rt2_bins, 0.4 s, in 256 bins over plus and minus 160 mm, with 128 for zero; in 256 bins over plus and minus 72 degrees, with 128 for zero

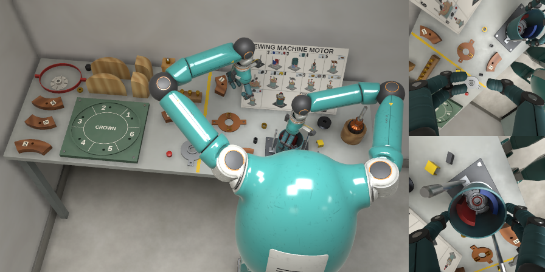R 339 2 117, 1 1 -100, -87 49 0, 97, tips 0 -57 146, 12 57 147, -12 57 147. L 411 221 305, 1 0 -100, -79 -61 -1, 30, tips 0 24 130, 12 -23 130, -12 -23 130. Base. Camera -637 225 1668, 52 7 -85, 11 -99 -1

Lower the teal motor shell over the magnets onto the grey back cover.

0 136 110 170 128 128 128 220 128 158 121 128 103 125 128 103 125 128 128 128 128 128 128 194 128 128 128 128 128 128 128 128 128 128 128 128
